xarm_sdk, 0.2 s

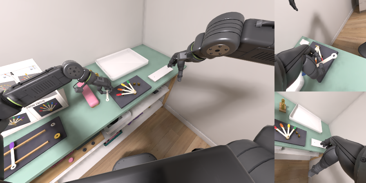R 421 -239 1074, 0 0 -100, 100 0 0, 81, tips 13 -10 103, 18 89 104, 3 90 105, -11 90 102, -24 88 86. L 477 91 927, -1 1 -100, -13 99 1, 1, tips 14 -29 91, 16 -47 92, 6 -37 53, -9 -35 47, -18 -35 43. Base. Camera 129 -14 1335, 62 -12 -77, -18 -98 0
right.set_servo_cartesian([420.7, -238.5, 1074.0, -179.9, 0.0, 89.9])
right.set_gripper_position(850)
right.move_thumb(12.6, -10.4, 103.3)
right.move_index(17.7, 89.0, 104.3)
right.move_middle(3.3, 89.6, 105.3)
right.move_ring(-10.5, 89.9, 102.2)
right.move_little(-23.7, 87.8, 85.8)
left.set_servo_cartesian([477.4, 90.7, 927.4, 179.5, -0.3, -172.3])
left.set_gripper_position(7)
left.move_thumb(14.1, -29.0, 90.6)
left.move_index(16.0, -47.0, 92.4)
left.move_middle(5.6, -37.4, 53.1)
left.move_ring(-8.8, -35.5, 47.1)
left.move_little(-18.2, -34.9, 43.0)
base.move(0.0, 0.0, 0.0)

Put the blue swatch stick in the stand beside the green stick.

right.set_servo_cartesian([420.7, -238.6, 1073.9, -179.9, -0.1, 90.0])
left.set_servo_cartesian([507.9, 28.7, 926.1, 179.6, 0.1, -176.3])
left.set_gripper_position(1)
left.move_thumb(15.2, -34.5, 88.2)
left.move_index(16.6, -42.0, 89.6)
left.move_middle(5.6, -37.5, 53.1)
left.move_ring(-8.5, -35.2, 47.1)
left.move_little(-17.7, -34.4, 43.2)
base.move(-0.1, 0.0, 0.0)
